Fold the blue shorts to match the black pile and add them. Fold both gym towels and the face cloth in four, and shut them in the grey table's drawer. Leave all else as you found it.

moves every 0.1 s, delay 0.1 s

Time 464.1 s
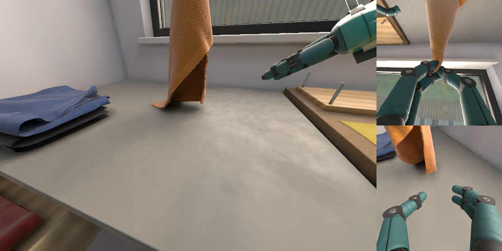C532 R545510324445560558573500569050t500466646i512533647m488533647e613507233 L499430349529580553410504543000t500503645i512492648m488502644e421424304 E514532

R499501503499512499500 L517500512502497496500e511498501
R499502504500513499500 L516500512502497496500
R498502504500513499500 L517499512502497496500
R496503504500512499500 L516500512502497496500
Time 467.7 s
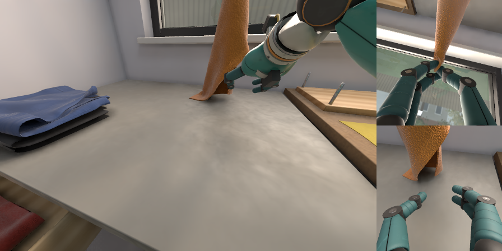C532 R534520336504559581600500495050t500466646i512533647m488533647e584522249 L528430370535568564407520530000t500503644i512492648m488502644e447425306 E514532

hold
hold
hold
hold
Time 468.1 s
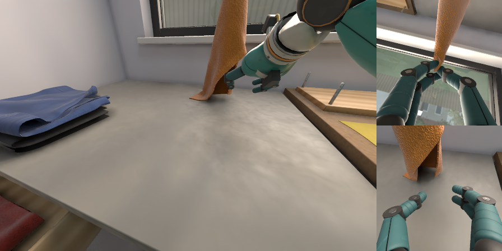C532 R534520336504559581600500495050t500466646i512533647m488533647e584522249 L528430370535568564407520530000t500503644i512492648m488502644e447425306 E514532

hold
hold
hold
hold
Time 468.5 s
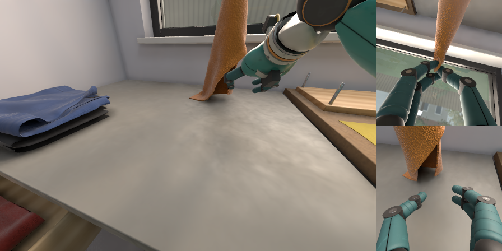C532 R534520336504559581600500495050t500466646i512533647m488533647e584522249 L528430370535568564407520530000t500503644i512492648m488502644e447425306 E514532

hold
hold
hold
hold
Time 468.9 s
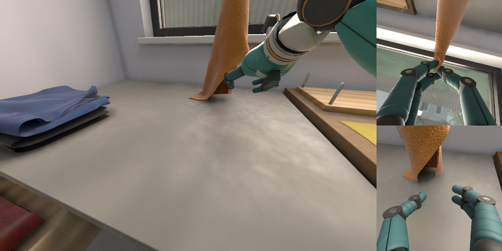C532 R534520336504559581600500495050t500466646i512533647m488533647e584522249 L528430370535568564407520530000t500503644i512492648m488502644e447425306 E514532

hold
Re507493503
Re518481509
R500500501e525472513
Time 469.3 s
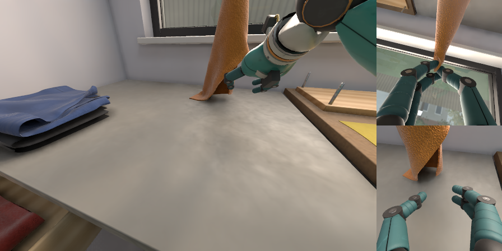C532 R534520336504559581600500495050t500466646i512533647m488533647e585521249 L528430370535568564407520530000t500503644i512492648m488502644e447425306 E514532

R500500501e525469514
Re522467513
Re519466512
Re514473509
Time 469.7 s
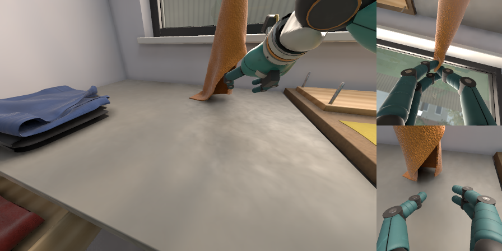C532 R534520336504559581600499495050t500466646i512533647m488533647e595508255 L528430370535568564407520530000t500503644i512492648m488502644e447425306 E514532

hold
R500500500
hold
L500499499
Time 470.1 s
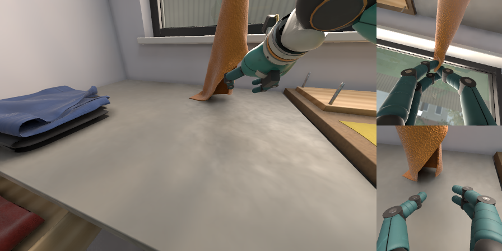C532 R534521336504559581600500495050t500466646i512533647m488533647e598501257 L528430370535568564407520530000t500503644i512492648m488502644e447425306 E514532

hold
hold
hold
R500502503t500498500i500502500m500502500
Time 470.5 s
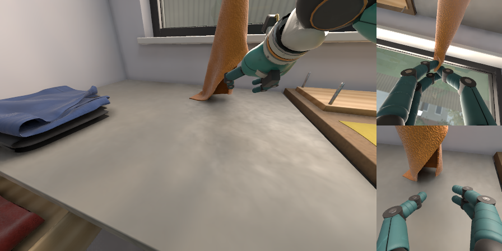C532 R534521336504559581600500495050t500466646i512533647m488533647e598501257 L528430370535568564407520530000t500503644i512492648m488502644e447425306 E514532

R499503508501499500500e496507499
R499505513e492513498
R499507516500499500500e489516497
R499507517500498500500e489514498
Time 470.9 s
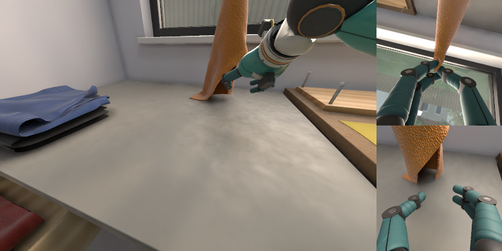C532 R534522340503559581600500496053t500465645i512534647m488535647e596504257 L528430370535568564407520530000t500503644i512492648m488502644e447425306 E514532

R499507517e492508500
R499506514500499501500
R499503510501499500500
R500502505
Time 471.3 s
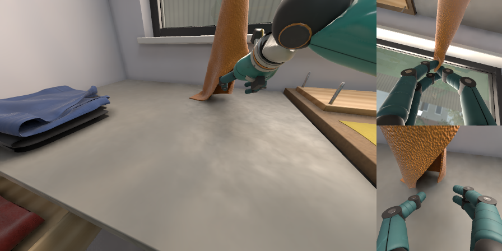C532 R533525347501559581600500498053t500464645i512535647m488535647e592507257 L528429370535568564407520530000t500503644i512492648m488502644e447425306 E514532

hold
hold
hold
hold
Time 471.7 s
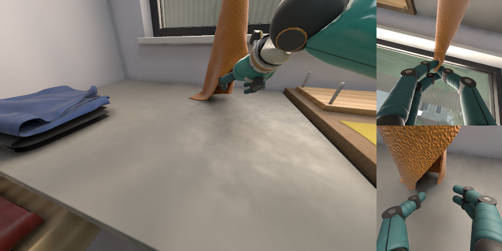C532 R533525348501558581600500499053t500464645i512535647m488535647e592508258 L528430370535568564407520530000t500503644i512492648m488502644e447425306 E514532

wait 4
R501501503500499500500
R502501508
R503502513501498501500
R503503517502497501500
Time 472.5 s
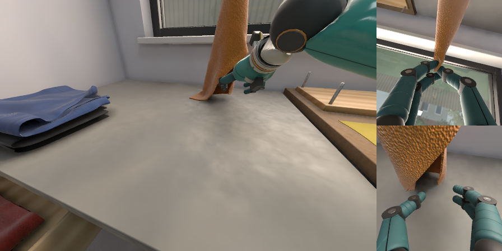C532 R534525349501558581600500499053t500464645i512535647m488535647e592507258 L528430370535568564407520530000t500503644i512492648m488502644e447425306 E514532

R505504520503497500500
R506503523503497500500e500495504
R505503522503497500500e500494505
R504503519502497500500
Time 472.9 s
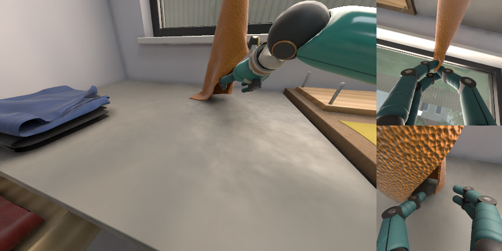C532 R535527358497555583600500504053t500464645i512535647m488535647e592506259 L528430370535568564407520530000t500503644i512492648m488502644e447425306 E514532

R503503514501497500500
R503501510501498500500
hold
R500500501
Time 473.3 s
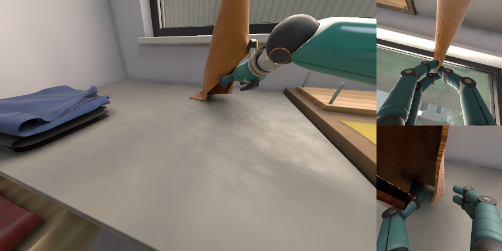C532 R537528364494554584600500508053t500464645i512535647m488535647e591505260 L528429370535568564407520530000t500503644i512492648m488502644e447425306 E514532

hold
hold
hold
hold
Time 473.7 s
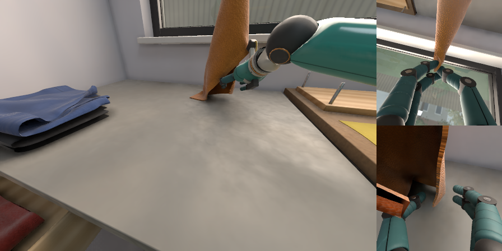C532 R537528365493553584600500508053t500464645i512535647m488535647e591505260 L528429370535568564407520530000t500503644i512492648m488502644e447425306 E514532

hold
Rt500501500i500499500m500499500
Rt500505500i500495500m500495500
hold
